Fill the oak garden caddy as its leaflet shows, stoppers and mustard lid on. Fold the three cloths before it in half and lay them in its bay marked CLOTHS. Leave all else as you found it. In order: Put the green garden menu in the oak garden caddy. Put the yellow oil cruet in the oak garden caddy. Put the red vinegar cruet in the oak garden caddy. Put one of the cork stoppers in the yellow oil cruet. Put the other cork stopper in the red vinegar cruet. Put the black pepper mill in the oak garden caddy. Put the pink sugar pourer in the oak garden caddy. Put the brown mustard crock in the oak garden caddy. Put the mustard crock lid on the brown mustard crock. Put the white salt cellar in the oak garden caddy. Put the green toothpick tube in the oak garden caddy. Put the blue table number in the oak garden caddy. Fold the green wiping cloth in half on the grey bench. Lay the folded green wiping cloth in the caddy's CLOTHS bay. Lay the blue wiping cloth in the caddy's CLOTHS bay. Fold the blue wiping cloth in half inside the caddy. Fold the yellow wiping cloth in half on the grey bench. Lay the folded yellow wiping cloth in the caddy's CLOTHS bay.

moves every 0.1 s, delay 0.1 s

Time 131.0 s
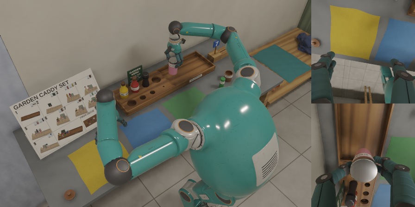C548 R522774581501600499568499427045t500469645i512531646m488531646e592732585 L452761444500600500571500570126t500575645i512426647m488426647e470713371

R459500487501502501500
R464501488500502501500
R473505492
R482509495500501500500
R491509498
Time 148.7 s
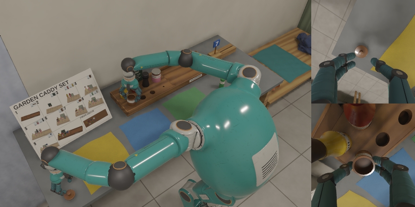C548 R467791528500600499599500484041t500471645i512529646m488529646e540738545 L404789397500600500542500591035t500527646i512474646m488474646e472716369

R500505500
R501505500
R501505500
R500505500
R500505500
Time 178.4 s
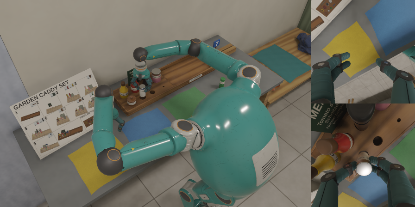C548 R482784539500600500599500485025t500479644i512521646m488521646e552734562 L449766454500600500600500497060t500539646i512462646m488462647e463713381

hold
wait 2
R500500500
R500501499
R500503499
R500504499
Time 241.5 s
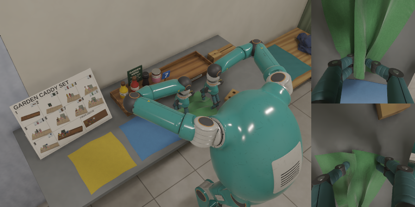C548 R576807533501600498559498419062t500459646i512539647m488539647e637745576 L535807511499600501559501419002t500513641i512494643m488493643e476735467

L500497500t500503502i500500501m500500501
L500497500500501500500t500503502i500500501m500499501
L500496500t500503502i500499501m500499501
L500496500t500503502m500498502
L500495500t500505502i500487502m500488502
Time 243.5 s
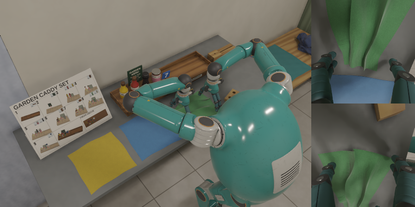C548 R576804533501600498559498419126t500425645i512574646m488574646e637744576 L535804511499600501559501419126t500573646i512427647m488427646e476733466

hold
hold
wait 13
L499500501
R499499500501500501500 L498499502501500500500
R497498499502501501500 L496499504502500501500
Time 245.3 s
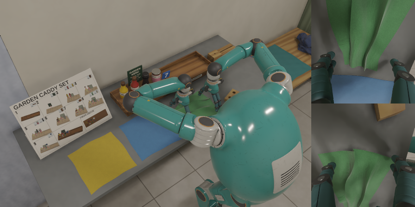C548 R576804533500600498559498419126t500425645i512574646m488574646e637744576 L535804512499600502559502419126t500575645i512426646m488426647e476733466

R496497499503501502500 L495499506502501502500
R495497498504501503500 L493498509502501502500
R494497498504501503500 L491497511503501502500
R493497498504501503500 L491498511504501503500
R494498498504501503500 L492500509504501503500
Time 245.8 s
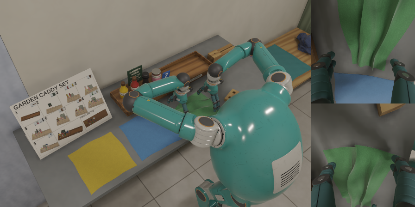C548 R573802533496600505557507418126t500425645i512574646m488574646e634743576 L531803516495600507557508418126t500575645i512426646m488426647e476732466

R496502499503501502500 L495504506
R498505500502500501500 L497507503
R499506500501500500500 L499507501
R500504500 L500504501
R500502500 L500502500
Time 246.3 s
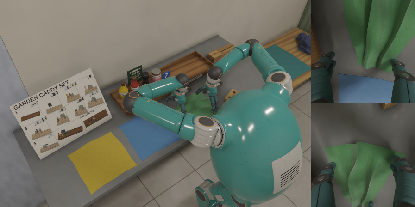C548 R571804533494599509557511418126t500425645i512574646m488574646e632744576 L529805518494599509556511418126t500575645i512426646m488426647e476733466

L500501500
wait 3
R500501500 L500501500
hold
R500502500 L500502500
hold
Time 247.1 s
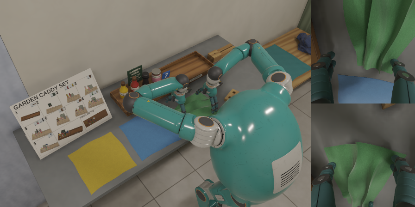C548 R571805533494599509557511418126t500425645i512574646m488574646e632745576 L529806518494599509556511418126t500575645i512426646m488426647e476734466

R500502500 L500502500
hold
hold
hold
L501502499
L502501498t500500501
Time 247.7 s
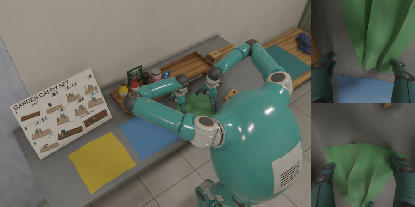C548 R571805533494599508557510418126t500425645i512574646m488574646e632745576 L529806518494599508557510418126t500575645i512426646m488426647e476734466

R500501499 L503501495
R501501498 L504502493
Rm500500501 L504503491t500502499
R502502498 L506503489t500505498
R502502497 L507503487t500507497
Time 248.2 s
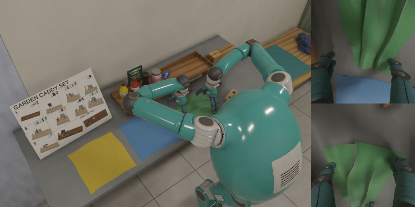C548 R572805532494599508557510418126t500425645i512573647m488574647e632745576 L531806516494599508557510418126t500569648i512426646m488426647e476734465

R502501496 L507503485t500509496
R502501496 L506502486
R503501497i500503499m500501499 L506501487
R503502497 L507501488
R503502497i500504499m500503498 L507501489t500501500
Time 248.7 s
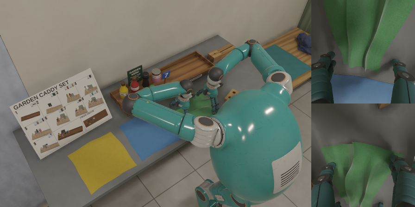C548 R573805531494599508557510418126t500425645i512572647m488571648e632745575 L534807509494599509557511418126t500577644i512426646m488426647e475735464

R503501496m500504498 L506502489t500500501
Rm500505498 L505502489
R502502497m500505498 L505503490t500501499
Rm500505498 L505503491
L504503492
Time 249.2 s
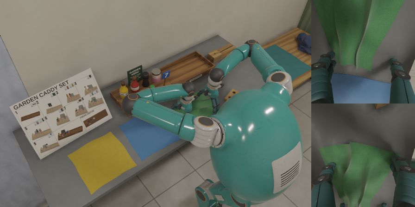C548 R573805530494599508557510418126t500425646i512574647m488575646e632746575 L537806504495600508557510418126t500573647i512426646m488426647e475735464

R501501499 L502502495t500505498
Rm500499500 Lt500504498
R501501499m500498501
hold
Rm500498501
Rt500504500i500498499m500494501 L501500499t500496500i500505500m500504500
R501497499t500512500i500489499m500487500 L501496499t500487501i500513500m500512500
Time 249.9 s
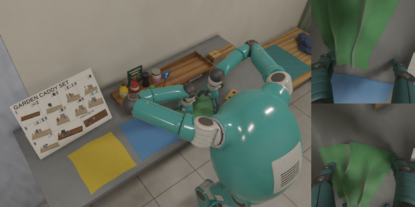C548 R574805529494599508557510418126t500425645i512573647m488575646e631746575 L537807503494599508557510418126t500576645i512426646m488426647e475735464

R500491500t500512500m500488500 L501491500t500486501
R500482501t500510500i500489500m500489500 L500482501t500488501i500511500m500511500
R500478500t500507500i500489500m500489500 L500476500t500493500i500512500m500511500
R500480500t500506500i500488500m500488500 L500479500t500495500i500512500m500511500
R500487500t500505500i500488500m500488500 L500486500t500495500i500512500m500511500
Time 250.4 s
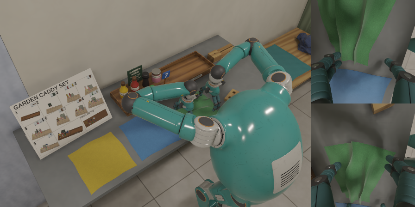C548 R574797529494599509557511418099t500440646i512557647m488556647e631740576 L538798503494599509556511418098t500559646i512445647m488443647e475730463

R500494500t500506500i500488500m500488500 L499493501t500494500i500512500m500511500
R499498499t500507500i500488500m500488500 Lt500493500i500512500m500511500
R499500499499501500500t500508500i500488500m500488500 L499500501499501500500t500492500i500512500m500511500
R499500498499502499500t500509500i500488500m500488500 L499501501499501499500t500491500i500512500m500511500
R499500498499502499500t500509500i500488500m500488500 L499501502499501499500t500491500i500512500m500512500
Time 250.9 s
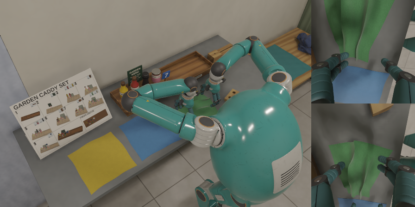C548 R574795529494600508556510418072t500450646i512539647m488539647e631740576 L537796503494599508556510418072t500550646i512462647m488459647e475729463

R499500497499502499500t500509500i500489500m500490500 L498500502499501499500t500491500i500510500m500512500
R499501497499503500500t500509500i500495500m500495500 L498500502499502499500t500491500i500505500m500506500
R498501496499504500500t500511500i500496500m500496500 L498500502499502499500t500489500i500504500m500506500
R498500495498504499500t500512500 L498500503498503499500t500488500i500502500
R497500495498505498500t500503499i500495499m500495499 L497500504498503499500t500497499i500503499m500504499
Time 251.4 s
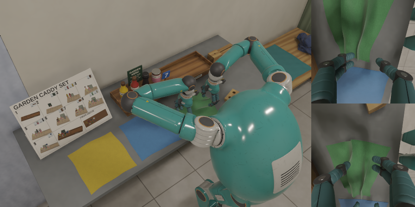C548 R573795527496600506551508414047t500464646i512528647m488528647e629740575 L537796504496600506554507416046t500536646i512473647m488472647e475729462

R497500495498505499500t500513496i500488497m500489497 L497501503498503499500t500488497i500510498m500511497
R498500494498505499500t500505499i500498500m500498500 L497501503498503499500t500497499i500502500m500502499
R498500495497505499500t500513497i500493498m500494498 L498501503498503499500t500487497i500507498m500508498
R498501496498505499500t500498502i500506502m500506502 L498501503498503499500t500500501i500495501m500495501
R498501497498505499500i500505501m500505501 L498501502498503499500
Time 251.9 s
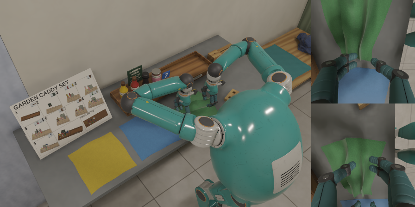C548 R572795524498600502543503410026t500477644i512521645m488521645e626741575 L535796505498600502549503413027t500524644i512480645m488479645e475729462

R499501497498504499500t500494502 L499501502498502499500
R499502497 L499502502499501499500
R499504497 L498504502
R499505498500501500500i500501500m500501500 L498505501t500501500
R499504499 L499504500
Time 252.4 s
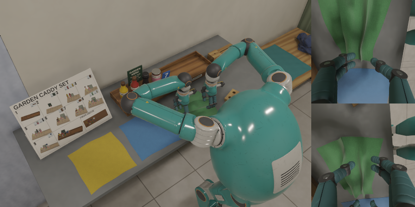C548 R571796523500600501539501408037t500472646i512526647m488526647e625743574 L534798506500600500547500411035t500526645i512474646m488474646e474731462

R500503500 L500502500
R500502500 L501501500
L501501500
hold
hold
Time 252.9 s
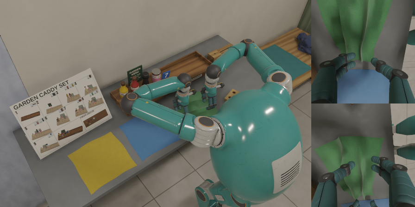C548 R571797522500600501538501408038t500472646i512527647m488527647e624743574 L534799506500600500547500411036t500527645i512474646m488474646e475731462

hold
R500501500 L500501500
R500503500 L500502500
R500504500 L500503501
R499505500 L500504501500499500500
R499505500 L500505501
R500506500 L500506501
